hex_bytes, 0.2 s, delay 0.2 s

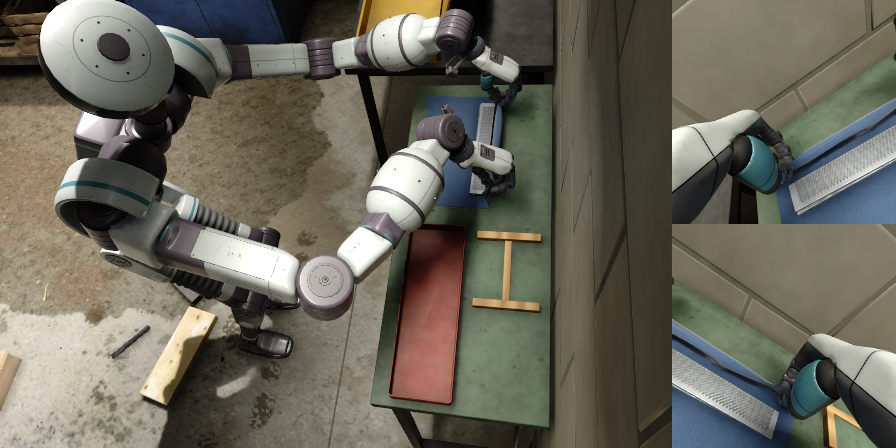R 122 1324 853, -1 100 -1, 98 1 -21, 0, tips 21 53 151, 26 70 154, 6 65 152. L 177 1322 1123, 0 100 0, -98 0 20, 0, tips 24 -53 151, 35 -69 154, 7 -64 152. Base. Camera 2190, -18 85 50, 98 21 0

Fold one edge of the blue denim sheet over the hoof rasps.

8097478328C28047FDFFF8008008008008008008008008007FD8CB83B73C7FD800FFF800800800800800800800800800800800800
